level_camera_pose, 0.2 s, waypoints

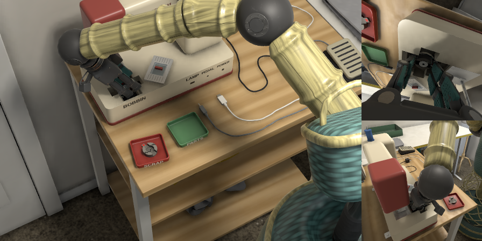R -163 1265 1048, 44 86 23, -48 1 87, 43. Camera 1351, -1 81 59, 100 1 0
R459816512544586523452501587043

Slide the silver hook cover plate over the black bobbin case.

R459816512544587524451501587043
